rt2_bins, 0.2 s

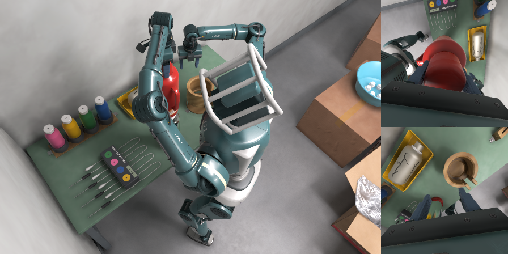R 410 -341 352, 1 -1 -100, -78 -63 0, 66. L 375 -64 608, 0 0 -100, 72 -69 0, 70. Base. Camera -72 590 1444, 23 -48 -85, -87 -49 5

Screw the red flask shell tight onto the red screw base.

0 130 118 128 129 130 128 101 128 127 128 128 128 128 115 128 128 128
